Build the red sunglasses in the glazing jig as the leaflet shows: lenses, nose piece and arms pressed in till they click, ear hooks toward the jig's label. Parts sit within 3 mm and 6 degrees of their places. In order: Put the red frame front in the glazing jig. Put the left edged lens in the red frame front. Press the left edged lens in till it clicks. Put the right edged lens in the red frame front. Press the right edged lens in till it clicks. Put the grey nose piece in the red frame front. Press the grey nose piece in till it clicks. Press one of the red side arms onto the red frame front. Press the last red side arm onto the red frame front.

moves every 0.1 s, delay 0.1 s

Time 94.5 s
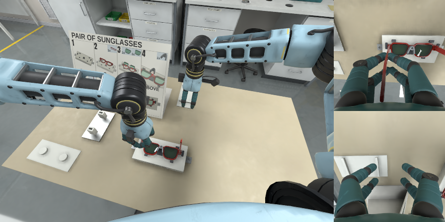C555 R520614349500600500475500403052t519466631i519534631m481534631r481466631e580535308 L474607300494600501597506475000t518502628i519488631m481496630r481506630e405534287

hold
hold
L499505499t500484492
L499501499t500488494i500526487m500521487r500479487
Lt500496498i500509496m500508496r500492496
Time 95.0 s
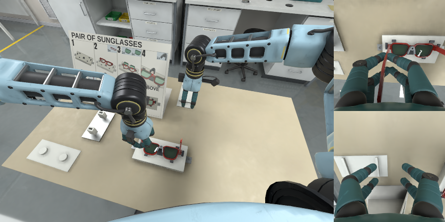C555 R520614349500600500475500403052t519466631i519534631m481534631r481466631e580535308 L474607300494600501596506475000t518501628i519488631m481496630r481506630e405534287

Lt500501500i500499500m500499500r500501500
Lt500503500i500497500m500497500r500503500
Lt500505500i500496500m500495500r500505500
Lt500515501i500489499m500487500r500511500
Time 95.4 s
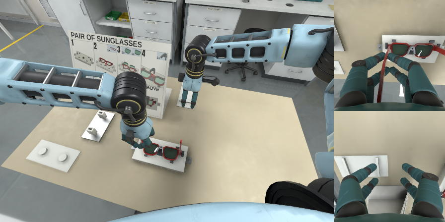C555 R520614349500600500475500403052t519466631i519534631m481534631r481466631e581535308 L474607299494600499596506474002t518504629i519485631m481494631r481508631e405534286

Lt500518502i500492500
Lt500513502i500498500
Lt500504501m500495500r500504500
hold
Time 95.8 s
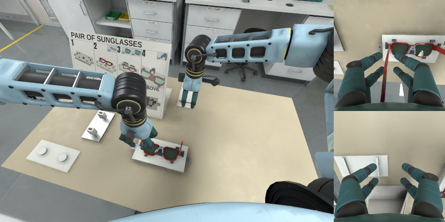C555 R520614349500600500475500403052t519466631i519534631m481534631r481466631e581535307 L474608299494600499596506474027t518520630i519478631m481482631r481518631e405534286

L499498499t500506500i500494500m500491500r500508500
L499494499t500508500i500493500r500509500
L500487499
L500476498
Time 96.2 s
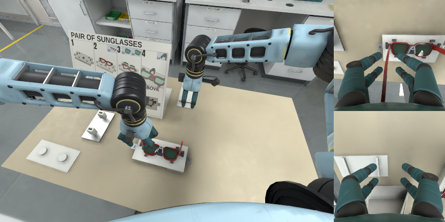C555 R520614349500600500475500403052t519466631i519534631m481534631r481466631e581535307 L474607299494600499596506474034t518525631i519475631m481475631r481524631e405534286

L500466499
L500458499i500499500
L501455499
L504456499
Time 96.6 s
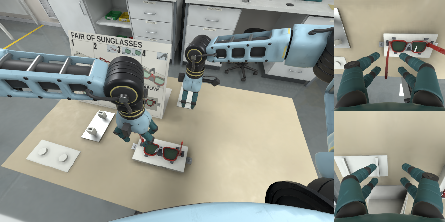C555 R520614349500600500475500403052t519466631i519534631m481534631r481466631e581535308 L474597299494600499596506474040t518528631i519472631m481472631r481528631e404530284

L509458500e509481497
L518463502
L527468504
L532475504
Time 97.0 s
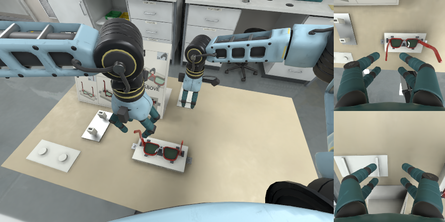C555 R520614349500600500475500403052t519466631i519534631m481534631r481466631e581535308 L477582299494600499596506474040t518528631i519472631m481472631r481528631e406523283

L531482504
L523489503
L514494501
L506497500
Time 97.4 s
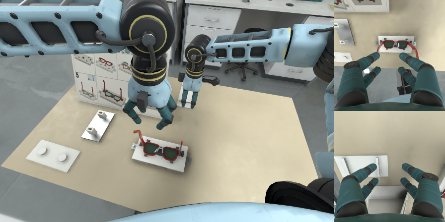C555 R520614349500600500475500403052t519466631i519534631m481534631r481466631e580535307 L487575301493600499596506474040t518528631i519472631m481472631r481528631e416520286

hold
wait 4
L499500498
L498500498
hold
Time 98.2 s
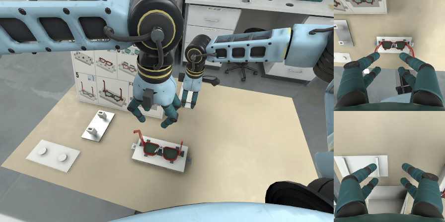C555 R520614349500600500475500403052t519466631i519534631m481534631r481466631e581535307 L489574301494600499596506474040t518528631i519472631m481472631r481528631e418520286

hold
hold
hold
hold
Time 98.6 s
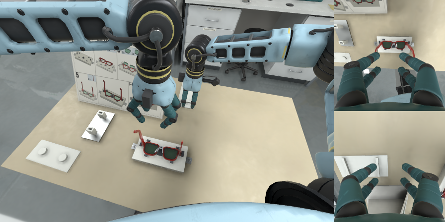C555 R520614349500600500475500403052t519466631i519534631m481534631r481466631e581535307 L489574301494600499596506474040t518528631i519472631m481472631r481528631e417520286

hold
hold
hold
hold
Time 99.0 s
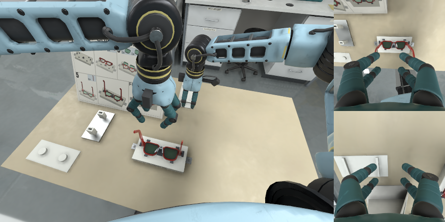C555 R520614349500600500475500403052t519466631i519534631m481534631r481466631e581535307 L489574301494600499596506474040t518528631i519472631m481472631r481528631e417520286

hold
hold
hold
hold
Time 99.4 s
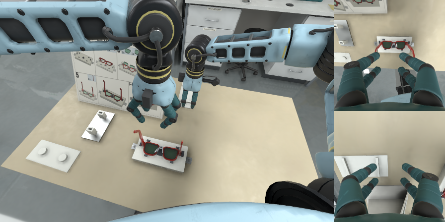C555 R520614349500600500475500403052t519466631i519534631m481534631r481466631e581535307 L489574301494600499596506474040t518528631i519472631m481472631r481528631e417520286

done
